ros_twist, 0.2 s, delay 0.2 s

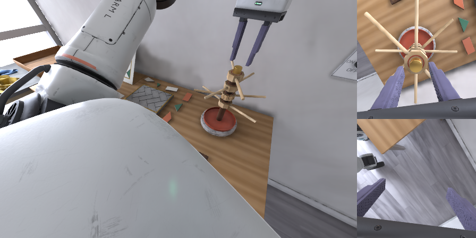R 470 -215 290, 0 0 -100, 93 -37 0, 128. L 581 291 363, 0 0 -100, -13 99 0, 52. Base. Head 53 49. Camera 117 62 557, 40 53 -75, 80 -61 0

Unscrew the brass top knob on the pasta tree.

right_twist: {linear: {x: 0.000, y: 0.000, z: 0.000}, angular: {x: 0.00, y: 0.00, z: 0.00}}
right_gripper: {position: 0.128}
left_twist: {linear: {x: -0.002, y: -0.006, z: -0.085}, angular: {x: 0.00, y: 0.00, z: -0.06}}
left_gripper: {position: 0.052}
cmd_vel: {linear: {x: 0.000, y: 0.000}, angular: {z: 0.00}}
head: {pan: 0.00, tilt: 0.00}
